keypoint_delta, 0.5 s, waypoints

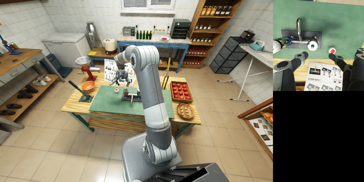R -138 658 662, -4 100 1, -99 -4 10, 67, tips 0 -46 176, 30 122 160, 0 45 178, -30 122 160. Base. Head -19 49. Camera 896, 0 75 66, 100 0 0

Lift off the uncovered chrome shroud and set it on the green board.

R521544486508500498499502499t500500500i500503497m500500500r500503497 B500500500 E500500
